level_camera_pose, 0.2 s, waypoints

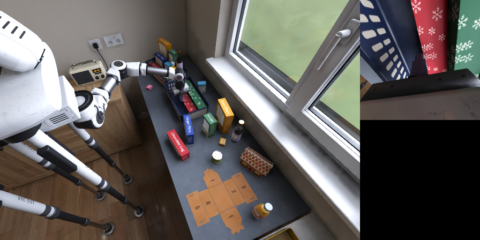R -42 868 883, 1 100 0, 94 -1 35, 0. Base. Camera 921, -5 78 62, 100 6 0
R489717471501600500594499535000 B500500500

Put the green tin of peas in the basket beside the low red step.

R490706468501600500594499535040
